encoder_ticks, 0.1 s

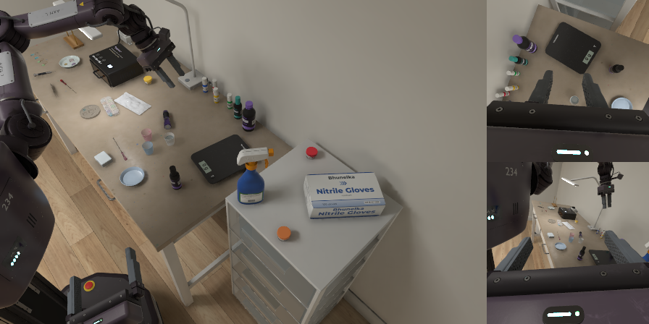R joints 44 61 -29 118 -53 62 -137, 354 -74 404, -39 92 -7, 86 39 33, 110. L joints 48 125 -38 103 -67 32 -116, 368 564 365, 48 -6 -88, -43 -88 -18, 45. Torso joints 681. Camera 634 -314 1038, -4 63 -77, 100 6 0
2549,2745,1718,3394,1449,2748,484,110,2593,3475,1617,3224,1283,2415,728,45,681

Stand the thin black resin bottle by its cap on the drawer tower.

2549,2745,1718,3394,1449,2748,484,110,2571,3427,1608,3173,1312,2346,804,45,681
